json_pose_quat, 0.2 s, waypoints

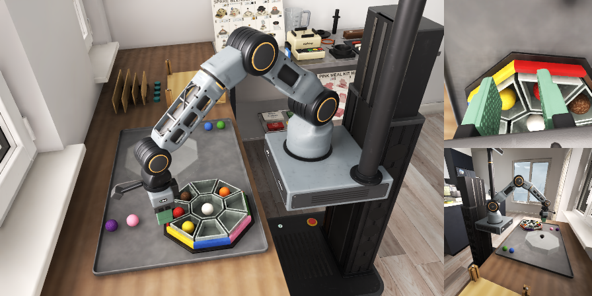R 530 223 84, 2 1 -100, 28 -96 0, 40. Base. Camera 419 869 753, -7 -80 -59, -99 12 -5
{"arm": {"position": [0.530, 0.223, 0.084], "rotation": [0.002, -0.990, -0.141, -0.013], "gripper": 0.040}, "base": [0.000, 0.000, 0.000]}

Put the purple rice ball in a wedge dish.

{"arm": {"position": [0.589, 0.209, 0.085], "rotation": [0.005, -0.990, -0.141, -0.028]}}
